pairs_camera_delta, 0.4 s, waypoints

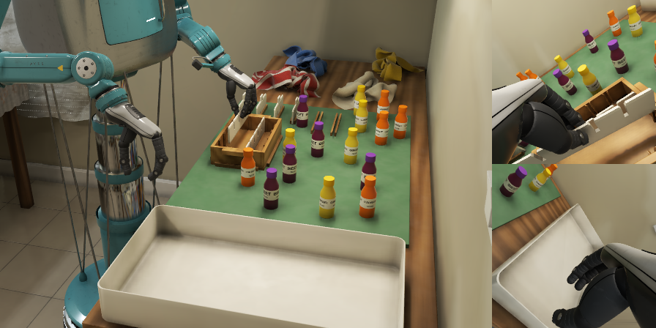R -213 13 1198, -8 97 22, 96 13 -26, 42, tips 15 18 124, 21 75 126, 4 75 126. L -14 -145 1678, 1 95 31, -98 -5 18, 0, tips 15 -38 125, 22 -52 126, 4 -54 126. Base. Camera 1560, 0 -89 -46

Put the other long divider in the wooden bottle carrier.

R: position x=+0 y=+0 z=+0 grip=+1 thumb thumb_x=+0 thumb_y=+0 thumb_z=+0 index index_x=+0 index_y=+0 index_z=+0 middle middle_x=+0 middle_y=+0 middle_z=+0 | L: position x=+0 y=+4 z=+3 rotation rx=+0.1 ry=-1.6 rz=-1.2 grip=-1 thumb thumb_x=+3 thumb_y=-16 thumb_z=-5 index index_x=-2 index_y=+11 index_z=-5 middle middle_x=+0 middle_y=+5 middle_z=-2 | base forward=+0 left=+0 turn_left=+0.0
